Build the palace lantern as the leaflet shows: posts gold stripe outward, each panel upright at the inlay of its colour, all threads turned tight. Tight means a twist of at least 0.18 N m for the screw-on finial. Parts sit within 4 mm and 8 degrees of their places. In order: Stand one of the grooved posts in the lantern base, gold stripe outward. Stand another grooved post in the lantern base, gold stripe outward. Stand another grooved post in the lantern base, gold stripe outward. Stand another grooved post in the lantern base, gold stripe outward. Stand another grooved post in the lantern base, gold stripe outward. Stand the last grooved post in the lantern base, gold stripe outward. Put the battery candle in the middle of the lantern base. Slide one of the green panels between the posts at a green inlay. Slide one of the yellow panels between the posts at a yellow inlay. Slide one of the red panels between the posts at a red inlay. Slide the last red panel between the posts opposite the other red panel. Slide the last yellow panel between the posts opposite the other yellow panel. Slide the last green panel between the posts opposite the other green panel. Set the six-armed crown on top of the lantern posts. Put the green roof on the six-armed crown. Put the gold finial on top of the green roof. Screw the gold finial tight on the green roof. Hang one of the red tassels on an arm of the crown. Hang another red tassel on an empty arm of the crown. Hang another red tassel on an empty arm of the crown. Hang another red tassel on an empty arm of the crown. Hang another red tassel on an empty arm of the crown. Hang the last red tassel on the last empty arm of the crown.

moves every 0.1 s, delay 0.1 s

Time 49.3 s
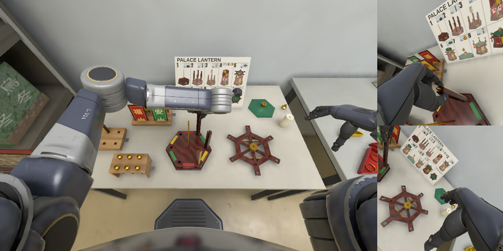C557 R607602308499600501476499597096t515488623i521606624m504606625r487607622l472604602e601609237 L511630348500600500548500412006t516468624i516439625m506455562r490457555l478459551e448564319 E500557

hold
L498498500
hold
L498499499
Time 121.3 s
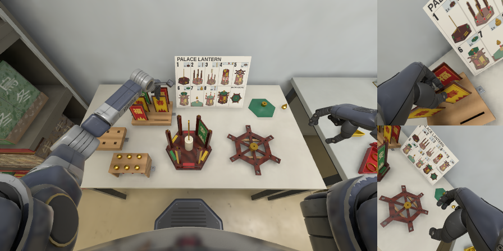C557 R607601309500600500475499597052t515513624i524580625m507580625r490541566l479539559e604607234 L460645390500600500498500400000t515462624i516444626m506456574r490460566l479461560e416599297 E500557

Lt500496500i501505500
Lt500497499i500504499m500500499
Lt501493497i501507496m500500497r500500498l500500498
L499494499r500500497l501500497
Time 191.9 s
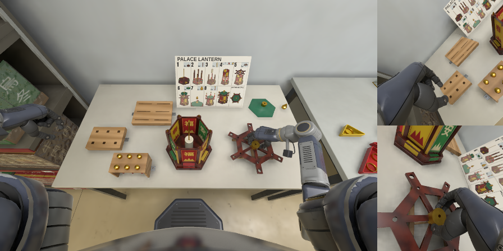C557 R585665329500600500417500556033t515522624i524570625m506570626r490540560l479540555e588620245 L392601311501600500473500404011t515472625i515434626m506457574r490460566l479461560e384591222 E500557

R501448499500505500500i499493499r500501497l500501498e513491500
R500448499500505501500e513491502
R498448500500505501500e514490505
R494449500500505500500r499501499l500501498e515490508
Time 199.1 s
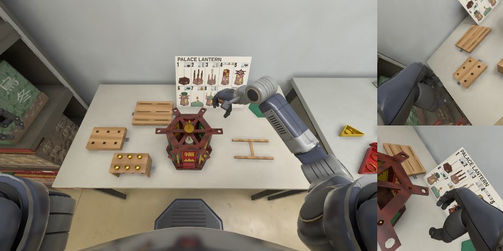C557 R541631356500600500451500587052t515513624i524580626m506580626r490540566l479539560e597605274 L359601312500600500473500404011t515472625i515434626m506457574r490460566l479461560e382591232 E500557

R542518526
R541518526
R542518527
R541519526
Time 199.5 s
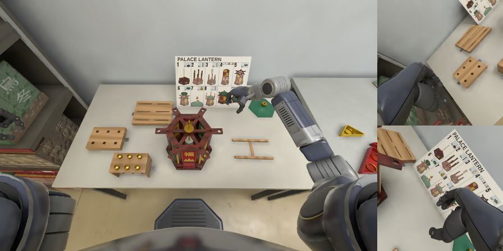C557 R559639368500600499451500587052t515513624i524581626m506580626r490540566l479539560e599603275 L359602312500600500473500404011t515472625i515434626m506457574r490460566l479461560e382591232 E500557

R540521526
R538526524
R533531521
R525531515501499499500
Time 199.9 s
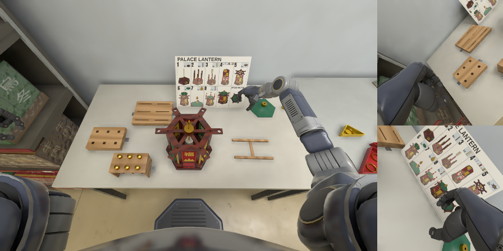C557 R577652380499600500451500587052t515513624i524580626m506580626r490540566l479539560e597600281 L359601312500600500473500404011t515472625i515434626m506457574r490460566l479461560e382591232 E500557

R514528507e494499509
R505519502
R501507499
R500501498
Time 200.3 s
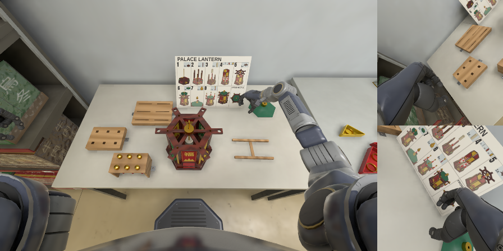C557 R580659381500600500450500587052t515513624i524581626m506580626r490540566l479539560e595600283 L359601311500600500473500404011t515472625i515434626m506457574r490460566l479461560e382591232 E500557

hold
hold
B502497500
B507487500
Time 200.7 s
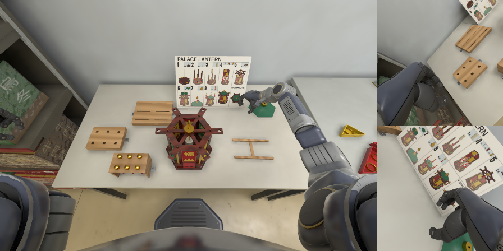C557 R580659381500600500450500587052t515513624i524580626m506580626r490540566l479539560e595600283 L359601312500600500473500404011t515472625i515434626m506457574r490460566l479461560e382591232 E500557

R502500500 B514474500
B520463499
B524455498
B526450499
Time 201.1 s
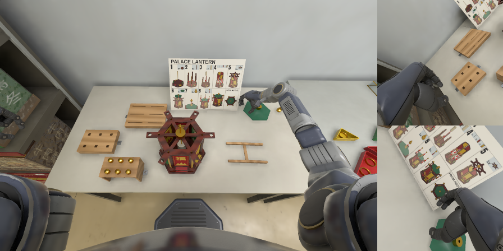C557 R581659382500600500451500587052t515513624i524580626m506580626r490540566l479539560e596600283 L360601312500600500473500404011t515472625i515434626m506457574r490460566l479461560e383591233 E500557

B526451499
R498498498500500500500 B523456499
R497497497 B519465499
B513477500
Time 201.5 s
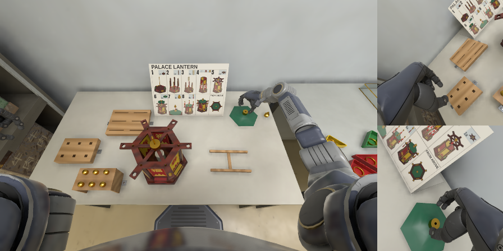C557 R579659381500600500451500587052t515513624i524581626m506580626r490540566l479539560e593600282 L359601311499600500473500404011t515472625i515434626m506457574r490460566l479461560e380591231 E500557

B505490500
hold
hold
hold
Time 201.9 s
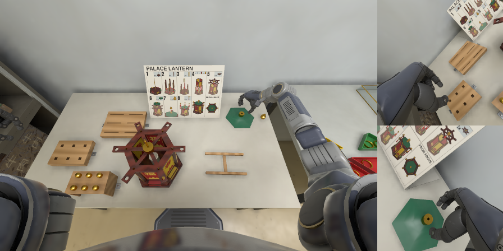C557 R580658381500600500450500587052t515513624i524580626m506580626r490540566l479539560e595600283 L359601311500600500473500404011t515472625i515434626m506457574r490460566l479461560e382591232 E500557

hold
hold
hold
hold
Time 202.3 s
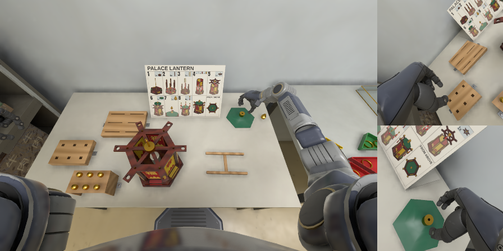C557 R580659381500600500451500587052t515513624i524581626m506580626r490540566l479539560e595600283 L359601312500600500473500404011t515472625i515434626m506457574r490460566l479461560e381591232 E500557

hold
hold
R500506500t500503500i500497500m500496500
R500513501t500505500i500495500m500495500
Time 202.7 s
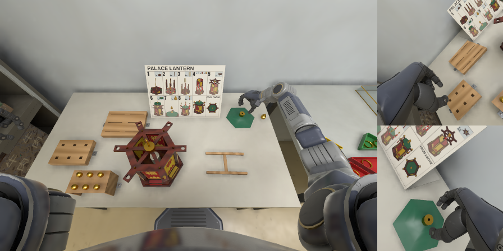C557 R580660382500600500451500587051t515514624i524580626m506580626r490540566l479539560e595600283 L359601312500600500473500404011t515472625i515434626m506457574r490460566l479461560e382591232 E500557

R500514500t500501500i500499500m500499500
R500511499t500506499i500497499m500497499r500500499l500500499
R500506498t500502500i500498500m500499500r500501500l501500500
Rt500505499i500496499m500496499r500500499
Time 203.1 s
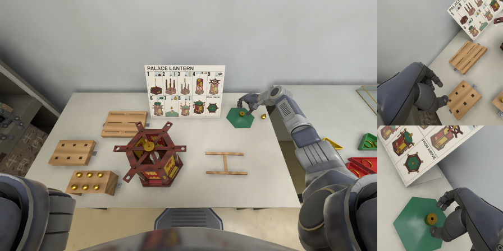C557 R579665381500600500451500587042t515519624i524576625m506576625r490540566l479539559e593601284 L359601312500600500473500404011t515472625i515434626m506457574r490460566l479461560e382591232 E500557

Rt500508499i500494499m500495499r500500497l500501498
Rt500499500i500501500m500501500r500500501l500500501
R501501500i500502501m500502501r500500501l500500501
R501509500
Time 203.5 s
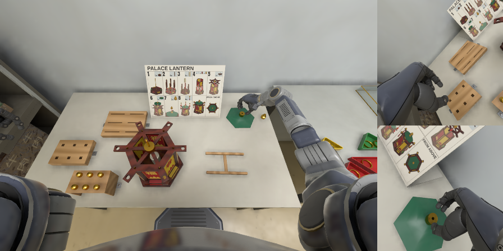C557 R580665382500600500451500587039t515521624i524575625m506575625r490540566l479539559e592601284 L359601312500600500473500404011t515472625i515434626m506457574r490460566l479461560e382591232 E500557

R500517500
R500519499
R500515499
R501508499
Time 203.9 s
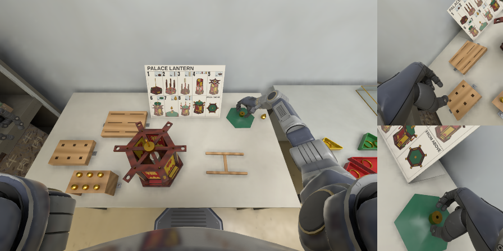C557 R580673382500600500451500587042t515519624i524575626m506575626r490540566l479539560e589603286 L359601312500600500473500404011t515472625i515434626m506457574r490460566l479461560e382591232 E500557

hold
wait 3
Rt500504501i500495500m500495500
Rt500505501i500494500
Rt500505500i500494500m500494500
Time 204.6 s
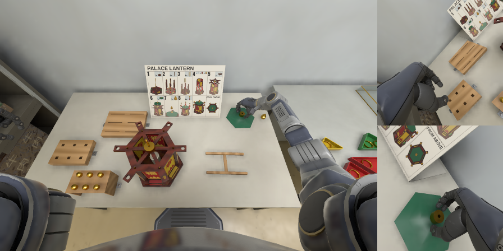C557 R580673382500600500451500587038t515520625i524573626m506573626r490540566l479539560e589603286 L359601312500600500473500404011t515472625i515434626m506457574r490460566l479461560e382591232 E500557

Rt500506500i500494500m500494500
Rt500506500i500494500m500494500
Ri500494500m500494500
Rt500499500m500494500
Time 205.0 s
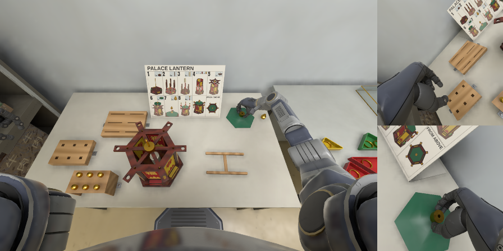C557 R580673382500600500451500587024t515526625i524565626m506566626r490540566l479539560e589603286 L359601312500600500473500404011t515472625i515434626m506457574r490460566l479461560e382591232 E500557

Rt500505499i499497499m500498499
R500500498t501512497i499495498m500497498r500500498l500500498
Rt501519495i499494498m500496497r500500497
R500497499t501517495m500494497l501500497
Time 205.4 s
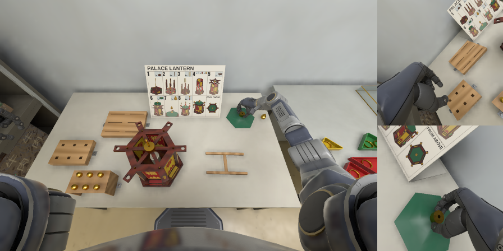C557 R580673382500600500451500587023t515527625i524564626m506565626r490540565l479539559e589603286 L359601312500600500473500404011t515472625i515434626m506457574r490460566l479461560e382591232 E500557

R500487499i499492498m500492497r500500497l501501497
R498474497r500500497
R489463492r500500497l500500498e516497487
R479459486r500500497l500500498e516499484
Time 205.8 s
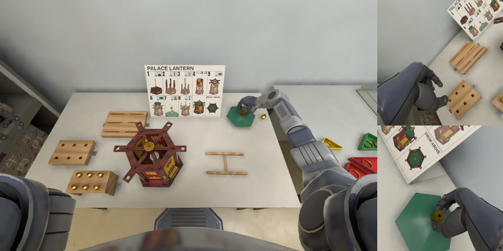C557 R578666381500600500451500587022t515528624i524564626m506565625r490540561l479540555e593602282 L359601311500600500473500404011t515472625i515434626m506457574r490460566l479461560e382591232 E500557

R471462480e512502484
R465467477r500501497l500501498
R462470476
R461473475
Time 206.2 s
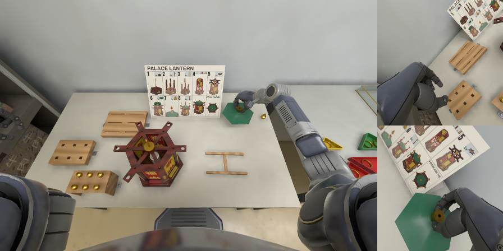C557 R565650373500600500451500587021t515528624i524564626m506565625r490541558l479540553e597604275 L359601312500600500473500404011t515472625i515434626m506457574r490460566l479461560e382591232 E500557

R461475475r499501499l500501498
R461475474e499502498
R461475474e499500502
R461474475t502515496r500501499
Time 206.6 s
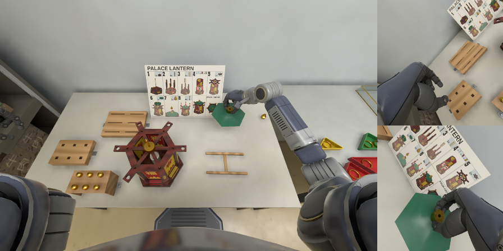C557 R547639362500600500451500587021t515528624i524564626m506565625r490542557l478541551e596606273 L359601312500600500473500404011t515472625i515434626m506457574r490460566l479461560e382591232 E500557

R460474475
R461475474
R461475474
R461475474e490493520
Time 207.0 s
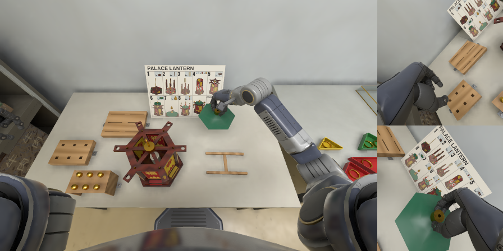C557 R529628351500600500451500587022t516528624i524564626m506565625r490542556l478542551e593606278 L359601312500600500473500404011t515472625i515434626m506457574r490460566l479461560e382591232 E500557

R461475474e488491524
R461475474e484490527
R461474474e479488529
R461475475e475486530
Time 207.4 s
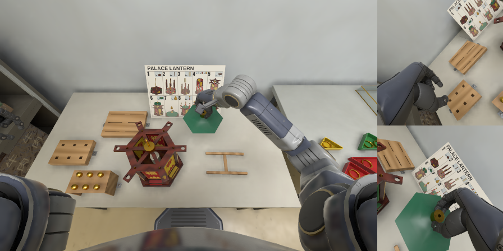C557 R511617340500600500451500587022t516528624i524564626m506565625r490542556l478542551e586601290 L359601312500600500473500404011t515472625i515434626m506457574r490460566l479461560e382591232 E500557

R462475474e471485531
R462475474e466483531
R461475474e461481529
R461475474e457479526
